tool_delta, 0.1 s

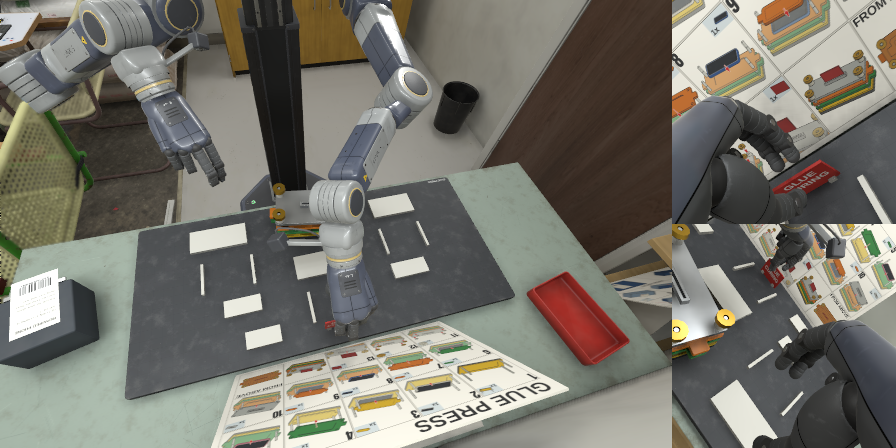R -224 449 409, 0 100 0, 64 0 -77, 60, tips 15 9 124, 24 84 126, 6 85 125, -10 40 66, -21 39 59. L 38 587 165, 1 100 -3, -25 4 97, 22, tips 15 -28 125, 24 -65 126, 6 -65 125, -10 -40 66, -21 -39 60. Base. Camera 654, 4 84 54, 100 -5 0

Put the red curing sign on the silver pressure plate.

R500500500500500500501t500500500i500500500m500500500r500500500l499500500 L500499513500500500501t500500500i500500500m500500500l500500500 B500500500
